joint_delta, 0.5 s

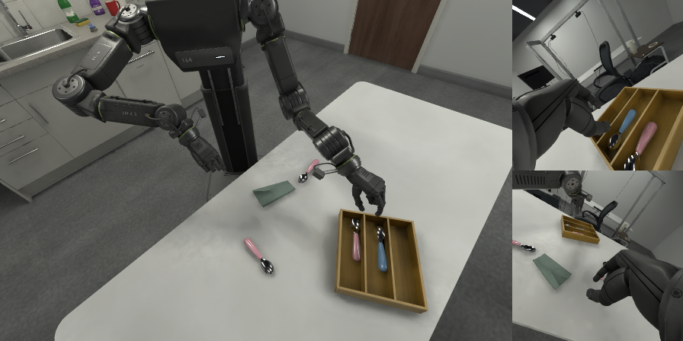R joints 72 31 -95 110 41 -44 62, 468 53 173, -5 26 -96, 79 60 12, 8, tips 13 24 104, 13 53 105, 5 37 62, -8 33 55, -18 33 50. L joints 26 16 9 81 -20 -56 42, 633 457 153, 35 19 -92, -61 -69 -38, 16, tips 12 -19 105, 13 -59 105, 6 -37 62, -8 -34 55, -18 -33 50. Torso joints 753. Camera 951 217 714, -64 -8 -76, 0 100 -10

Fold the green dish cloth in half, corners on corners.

R460378480371494491529499t500500501i500501500m500500499r500501500l501500499 L376596470638774511298499t500500500i500500500m500500500r500500500l500500500
